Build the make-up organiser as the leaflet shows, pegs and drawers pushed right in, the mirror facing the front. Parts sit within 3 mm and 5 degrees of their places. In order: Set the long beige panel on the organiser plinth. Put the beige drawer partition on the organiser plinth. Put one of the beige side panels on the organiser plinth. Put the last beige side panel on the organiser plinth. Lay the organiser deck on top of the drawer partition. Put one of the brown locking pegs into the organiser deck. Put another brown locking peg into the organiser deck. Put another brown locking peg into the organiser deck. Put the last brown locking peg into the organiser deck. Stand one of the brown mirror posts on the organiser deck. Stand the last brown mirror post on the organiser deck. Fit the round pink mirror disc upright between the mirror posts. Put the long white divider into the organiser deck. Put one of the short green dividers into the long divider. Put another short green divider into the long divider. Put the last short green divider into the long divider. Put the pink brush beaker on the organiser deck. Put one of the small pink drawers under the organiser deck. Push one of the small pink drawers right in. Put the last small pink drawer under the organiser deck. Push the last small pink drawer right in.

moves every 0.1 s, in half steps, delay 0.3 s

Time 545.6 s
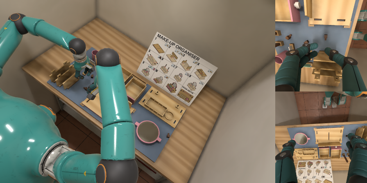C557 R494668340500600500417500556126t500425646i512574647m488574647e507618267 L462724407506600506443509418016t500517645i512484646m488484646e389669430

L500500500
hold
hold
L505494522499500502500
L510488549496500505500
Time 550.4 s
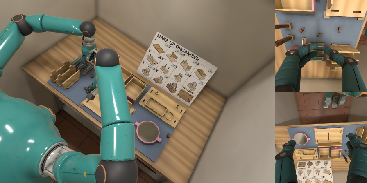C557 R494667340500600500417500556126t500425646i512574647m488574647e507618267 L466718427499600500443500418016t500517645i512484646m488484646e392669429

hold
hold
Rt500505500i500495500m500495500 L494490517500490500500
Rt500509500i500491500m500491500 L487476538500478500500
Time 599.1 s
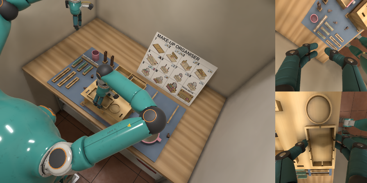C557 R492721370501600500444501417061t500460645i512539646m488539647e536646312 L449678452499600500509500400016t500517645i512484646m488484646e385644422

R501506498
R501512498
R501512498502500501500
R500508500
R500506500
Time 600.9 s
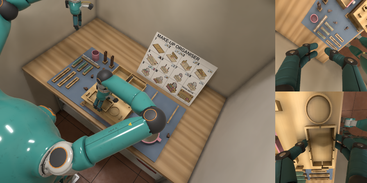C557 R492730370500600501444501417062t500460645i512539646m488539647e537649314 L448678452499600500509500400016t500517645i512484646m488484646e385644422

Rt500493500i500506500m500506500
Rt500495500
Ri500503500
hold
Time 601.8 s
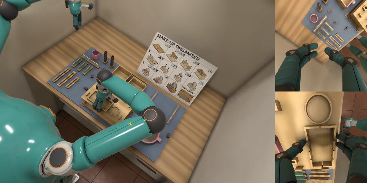C557 R492730370500600501444501417078t500452645i512547646m488547647e537649314 L448678452499600500509500400016t500517645i512484646m488484646e385644422

R441480569486474491500t500512500i500488500m500488500
R436494576487472490500t500511500i500488500m500488500
R433502577487472490500t500512500i500488500m500488500
R433502577489472490500t500512500i500488500m500488500
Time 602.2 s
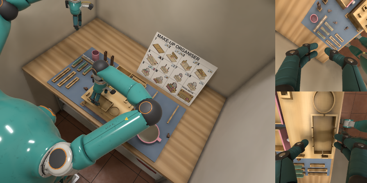C557 R487721377503600497452499412060t500461645i512538647m488539647e531645323 L449678452499600500509500400016t500517645i512484646m488484646e385644422

R434508575490472489500t500503500i500498500m500498500
R441522569492474489500t500513496i500490497m500490497
R456548552495480491500t500502500i500498500m500498500
R472572531498488495500t500513496i500490498m500490498
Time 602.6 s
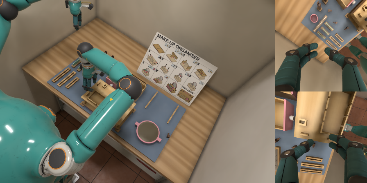C557 R473721393512599489471492405034t500474646i512525647m488526647e513647344 L448678452499600500509500400016t500517645i512484646m488484646e385644422

R487582514499494497500t500498502i500500502m500500502
R496580503t500505499i500496499m500496499e491538515
R510560494t500495502i500502501m500501501
R517534488
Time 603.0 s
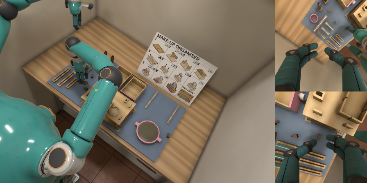C557 R463730405520597486485489402021t500482644i512520646m488520646e497656357 L448678452499600500509500400016t500517645i512484646m488484646e385644422

R515514492
hold
hold
hold
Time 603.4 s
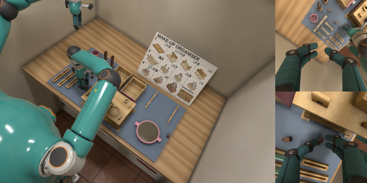C557 R464743404520597486485488402019t500482645i512518646m488518646e498662359 L448678452499600500509500400016t500517645i512484646m488484646e385644422

R500512500
R500524500502500501500
R500530500
R500526500
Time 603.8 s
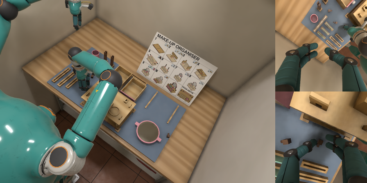C557 R465744403520597486485489402021t500480645i512519646m488519646e498662359 L448678452499600500509500400016t500517645i512484646m488484646e385644422

R500516500
R500506500
hold
Rt500503500i500497500m500496500
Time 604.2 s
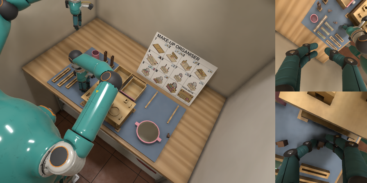C557 R465749403520597486485489402021t500480645i512519646m488519646e498665359 L448678452499600500509500400016t500517645i512484646m488484646e385644422

Rt500504500i500496500
Rt500504500i500496500m500495500
Rt500504500i500496500m500495500
Rt500504500i500496500m500495500
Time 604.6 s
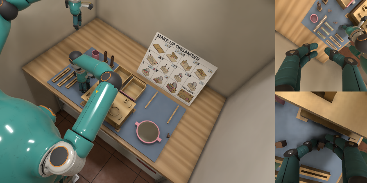C557 R465750403520597486485489402019t500481645i512518646m488517646e498665359 L448678452499600500509500400016t500517645i512484646m488484646e385644422

Rt500504500i500496500m500495500
Rt500499500i500496500m500499500
Rt500499500i500496500
Ri500496500m500500499
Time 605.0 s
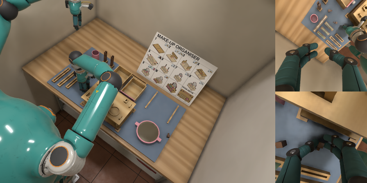C557 R465750403520597486485489402010t500486645i512513646m488513647e498665359 L448678452499600500509500400016t500517645i512484646m488484646e385644422

Ri500495500
Ri500495500
Rt500501500i500501500
Rt500505498i500498499m500496499
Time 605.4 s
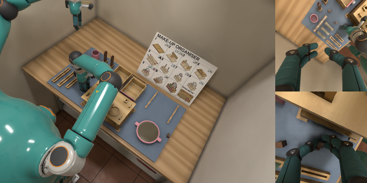C557 R465750403520597486485489402009t500485646i512509646m488512647e498665359 L448678452499600500509500400016t500517645i512484646m488484646e385644422

Rt500510496i500496497m500493497
R500496500t500512495i500493496m500490496
R500480500t500509496i500494497
R500460500m500489496
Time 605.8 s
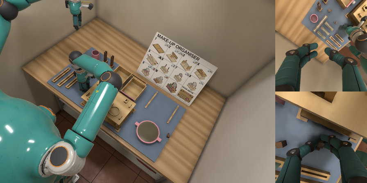C557 R465750403520597486485489402006t500486645i512507646m488512646e498665359 L448678452499600500509500400016t500517645i512484646m488484646e385644422

R502438501t500507497
R503424499
R501416498
R501418498
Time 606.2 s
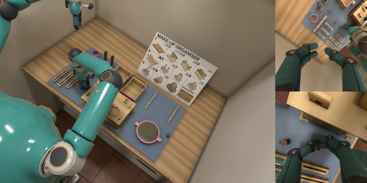C557 R465744403520597487485489402000t500489644i512501643m488513646e499663359 L448678452499600500509500400016t500517645i512484646m488484646e385644422

R502430501
R502448501
R500470500
hold
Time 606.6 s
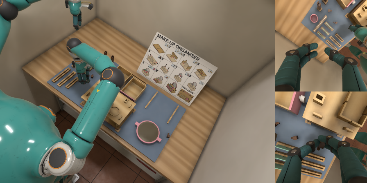C557 R465726403520597487486490402000t500489644i512500643m488513646e500654355 L448678452499600500509500400016t500517645i512484646m488484646e385644422

hold
hold
R520500490m500488495
R544500477497500501500
R567500465e555490464
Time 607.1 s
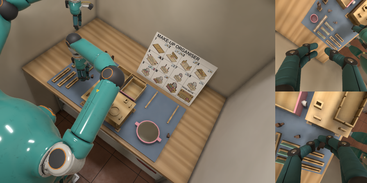C557 R465721403520597487486489402000t500489644i512500643m488513646e499650354 L448678452499600500509500400016t500517645i512484646m488484646e385644422

R581500459496500503500e563490455
R588500455496500503500e567492447
R590502454495500502500
R592496455495498502500
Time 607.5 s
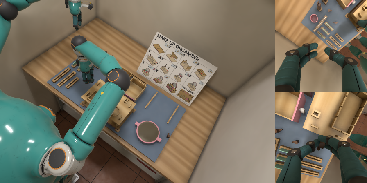C557 R474721399520597486486488402000t500489644i512500643m488513646e507649350 L448678452499600500509500400016t500517645i512484646m488484646e385644422

R590496454495498502500
R591500452495500502500
R591500452495500502500t500506498m500487495
R591500452e541500437
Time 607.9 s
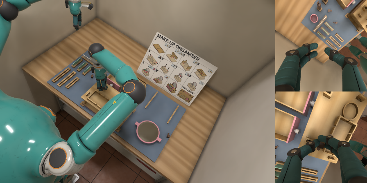C557 R493721389518597483486485402000t500489644i512500643m488513646e521648337 L448678452499600500509500400016t500517645i512484646m488484646e385644422

R590498454496498503500
R590496454495498502500
R589500456495500502500
R581508459
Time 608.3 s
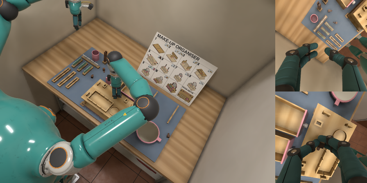C557 R513721378516597480487482402001t500489644i512500643m488512646e532649323 L448678452499600500509500400016t500517645i512484646m488484646e385644422

R570518464497500501500
R542530478
R514538493e504510502
R500526500
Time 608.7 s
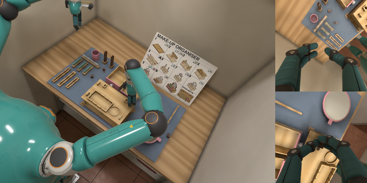C557 R531721369514596478488479403001t500488645i512500643m488512646e539651310 L448678452499600500509500400016t500517645i512484646m488484646e385644422

hold
hold
R500500500
hold
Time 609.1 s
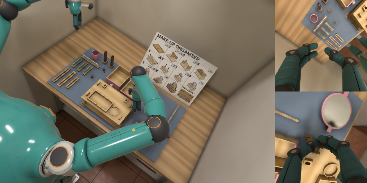C557 R537727366514596477488479403001t500488645i512500643m488512646e540653308 L448678452499600500509500400016t500517645i512484646m488484646e385644422

R495506502501498498500
R490512502503498499500
R489510504503498499500
R491504505
